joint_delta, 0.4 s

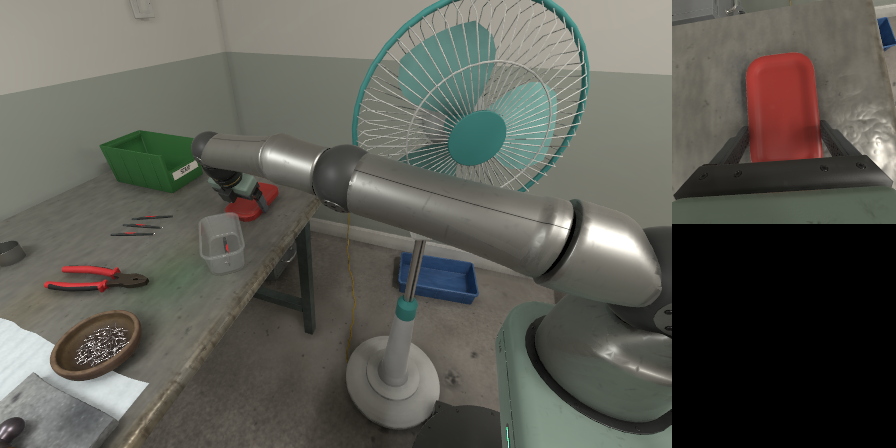R joints 6 82 -40 25 15 67 77, 771 -274 19, 6 -46 -89, -100 -1 -6, 97. Torso joints 409. Base. Camera 294 328 473, 27 -76 -58, -94 -34 0

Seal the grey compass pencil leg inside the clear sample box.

R480448500550494505483490 B500500500
